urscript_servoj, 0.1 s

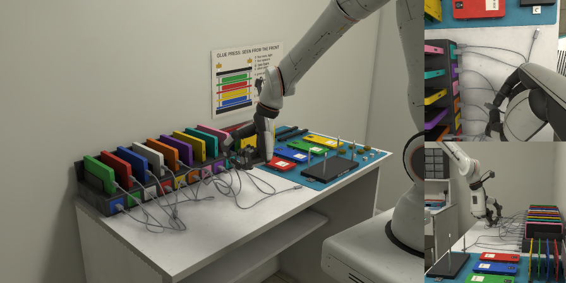R joints -2 14 120 15 36 91, 624 113 112, 47 69 -55, -17 -54 -82, 0, tips 24 52 154, 26 80 156, 9 64 89, -15 60 80, -31 59 72. Torso joints 518. Base. Camera -288 748 572, 79 -51 -34, -55 -84 -2
servoj([-0.0388, 0.2470, 2.0939, 0.2667, 0.6331, 1.5934])
rq_move(255)
set_thumb([0.024, 0.052, 0.154])
set_index([0.026, 0.080, 0.156])
set_middle([0.009, 0.064, 0.089])
set_ring([-0.015, 0.060, 0.080])
set_little([-0.031, 0.059, 0.072])
set_torso([0.518])
set_base([0.000, 0.000, 0.0000])

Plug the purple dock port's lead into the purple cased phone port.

servoj([0.0144, 0.3057, 2.0465, 0.4933, 0.7241, 1.2288])
set_thumb([0.025, 0.058, 0.152])
set_index([0.027, 0.074, 0.153])
set_middle([0.009, 0.063, 0.090])
set_ring([-0.014, 0.060, 0.080])
set_little([-0.030, 0.059, 0.073])
